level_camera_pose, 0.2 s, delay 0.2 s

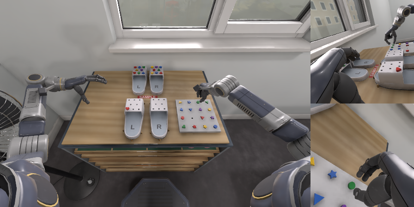R 263 551 469, -1 100 1, 0 -1 100, 22, tips 15 28 124, 23 66 125, 6 65 125, -10 40 66, -22 39 60. L -298 466 433, 65 76 -8, -67 52 -52, 96, tips 15 23 117, 21 -116 118, 4 -117 119, -12 -117 115, -28 -114 95. Base. Head 0 52. Camera 622, 0 79 61, 100 0 0
R566638367499600501500499600022t500500500i500500500m500500500r500500500l500500500 L425616358565576492433552448096t500500500i500500500m500500500r500500500l500500500 B500500500 E500500

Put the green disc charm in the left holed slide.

R566639367499600501500499600022t500499500r500500499 L425616358565576492433553448096i500499499
